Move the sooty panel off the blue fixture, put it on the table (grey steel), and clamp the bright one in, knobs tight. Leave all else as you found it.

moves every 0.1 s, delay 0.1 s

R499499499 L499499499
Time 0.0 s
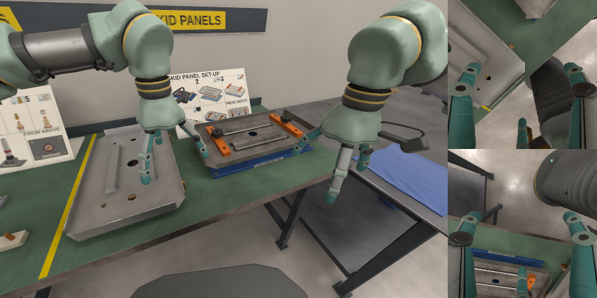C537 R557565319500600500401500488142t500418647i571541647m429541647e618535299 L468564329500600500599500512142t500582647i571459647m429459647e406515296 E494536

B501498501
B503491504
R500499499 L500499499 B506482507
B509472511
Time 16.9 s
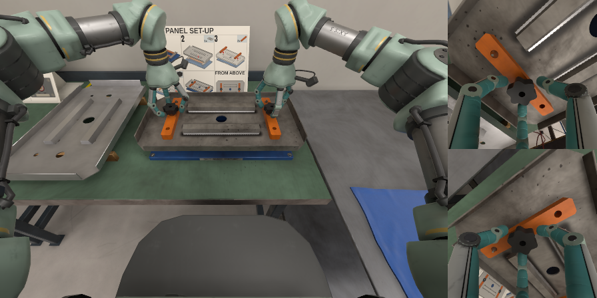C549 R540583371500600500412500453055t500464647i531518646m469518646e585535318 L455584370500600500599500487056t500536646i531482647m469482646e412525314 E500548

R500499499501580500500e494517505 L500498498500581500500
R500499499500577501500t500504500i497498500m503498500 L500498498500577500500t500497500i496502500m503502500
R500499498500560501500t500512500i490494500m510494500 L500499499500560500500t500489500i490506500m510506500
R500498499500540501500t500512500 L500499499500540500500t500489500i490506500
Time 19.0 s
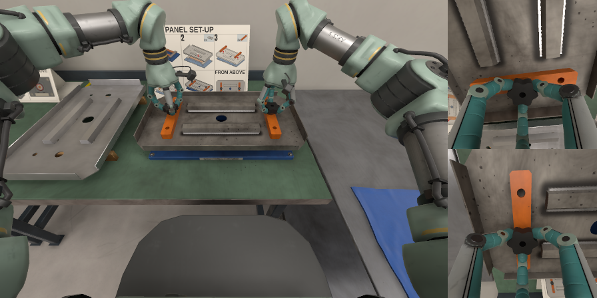C549 R540583371500600500410500544034t500475645i522512645m479513645e585540318 L455583370500600500547500412034t500525645i521488645m478488645e412523313 E500548

R500495499500421500500 L500495498501421500500
R500495499501420500500 L500495498501420500500
R500495498501419500500 L500495498500420500500
R500495498500419500500 L500495498500420499500
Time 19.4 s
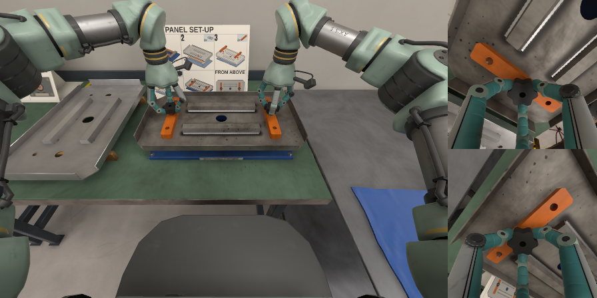C549 R540583371500600500407500463034t500476645i522512645m479513645e585535318 L455583370499600500597501476034t500525645i521488645m478488645e412524313 E500548

R500495498500419500500 L500495498501420499500
R500495498500420500500 L500495498501420500500e501511504
R500495498500420500500e495492500 L500495498501419500500
R500495498501420500500 L500495498500419500500
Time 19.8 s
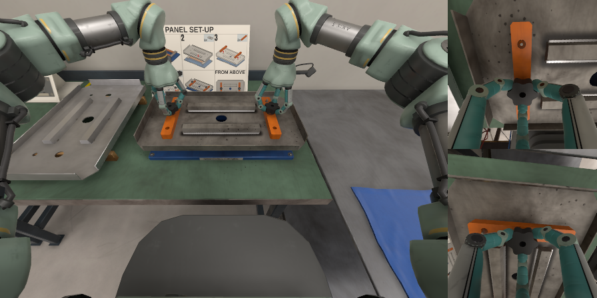C549 R540583371500600500468500405034t500476645i522512645m478513645e585531317 L455583370500600500581500558034t500525645i521488645m478488645e411527313 E500548

R500495498500420500500 L500495498500419500500
R501495498500419500500 L500495498500420500500
R501495498500419500500 L500495498501420500500
R501495498500420500500t500522489i471485481m527482482 L500496498501420500500
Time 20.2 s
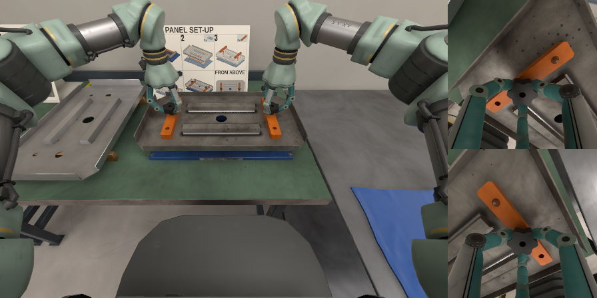C549 R540583371500600500551499414034t500476645i522513645m478513645e585529316 L455583370500600500509500600034t500525645i521488645m478488645e411530314 E500548

R501495498501420500500 L500496498501420500500
R501495498500420500500 L500495498500420500500i473518482m529515482
R501495498500420500500 L500495498500420500500
R501495498500420500500 L500496498500419500500
